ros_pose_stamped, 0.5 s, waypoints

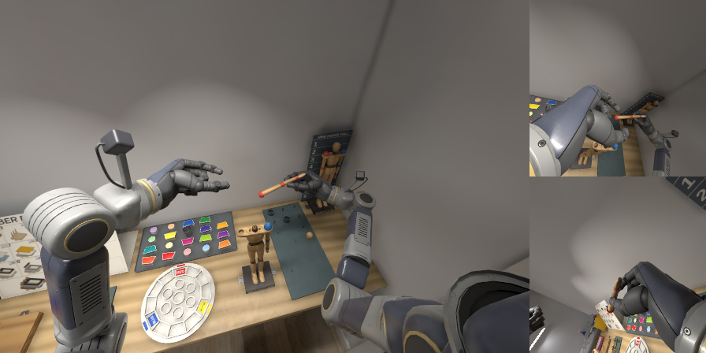R 550 -194 1171, -6 98 17, 100 6 -2, 1, tips 16 36 124, 16 59 126, 7 45 63, -10 43 56, -22 42 51. L 442 8 1333, 12 -90 -41, -97 -19 15, 23, tips 15 -20 124, 15 -74 126, 6 -43 74, -10 -40 66, -22 -39 59. Base. Camera 115 -18 1633, 71 -16 -69, -21 -98 0
right_pose: {position: {x: 0.5500, y: -0.1943, z: 1.1709}, orientation: {x: -0.448, y: -0.465, z: -0.518, w: 0.562}}
right_gripper: {position: 0.0014}
right_thumb: {thumb_x: 0.0157, thumb_y: 0.0357, thumb_z: 0.1244}
right_index: {index_x: 0.0157, index_y: 0.0590, index_z: 0.1255}
right_middle: {middle_x: 0.0067, middle_y: 0.0452, middle_z: 0.0627}
right_ring: {ring_x: -0.0099, ring_y: 0.0430, ring_z: 0.0559}
right_little: {little_x: -0.0220, little_y: 0.0421, little_z: 0.0509}
left_pose: {position: {x: 0.4417, y: 0.0082, z: 1.3332}, orientation: {x: 0.675, y: -0.500, z: 0.376, w: 0.391}}
left_gripper: {position: 0.0232}
left_thumb: {thumb_x: 0.0148, thumb_y: -0.0201, thumb_z: 0.1241}
left_index: {index_x: 0.0152, index_y: -0.0735, index_z: 0.1256}
left_middle: {middle_x: 0.0059, middle_y: -0.0432, middle_z: 0.0741}
left_ring: {ring_x: -0.0096, ring_y: -0.0403, ring_z: 0.0662}
left_little: {little_x: -0.0217, little_y: -0.0389, little_z: 0.0592}
base: {forward: 0.0000, left: 0.0000, turn_left: 0.000}

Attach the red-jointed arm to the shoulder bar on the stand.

right_pose: {position: {x: 0.5117, y: -0.1732, z: 1.2303}, orientation: {x: -0.297, y: -0.316, z: -0.608, w: 0.665}}
right_gripper: {position: 0.0000}
right_thumb: {thumb_x: 0.0172, thumb_y: 0.0477, thumb_z: 0.1204}
right_index: {index_x: 0.0176, index_y: 0.0467, index_z: 0.1214}
right_middle: {middle_x: 0.0067, middle_y: 0.0452, middle_z: 0.0628}
right_ring: {ring_x: -0.0101, ring_y: 0.0425, ring_z: 0.0557}
right_little: {little_x: -0.0215, little_y: 0.0417, little_z: 0.0511}
left_pose: {position: {x: 0.4562, y: -0.0371, z: 1.3180}, orientation: {x: 0.660, y: -0.315, z: 0.471, w: 0.493}}
left_thumb: {thumb_x: 0.0148, thumb_y: -0.0195, thumb_z: 0.1244}
left_index: {index_x: 0.0151, index_y: -0.0730, index_z: 0.1256}
left_middle: {middle_x: 0.0058, middle_y: -0.0434, middle_z: 0.0744}
left_ring: {ring_x: -0.0096, ring_y: -0.0403, ring_z: 0.0663}
left_little: {little_x: -0.0215, little_y: -0.0389, little_z: 0.0589}
base: {forward: 0.0001, left: 0.0001, turn_left: 0.000}
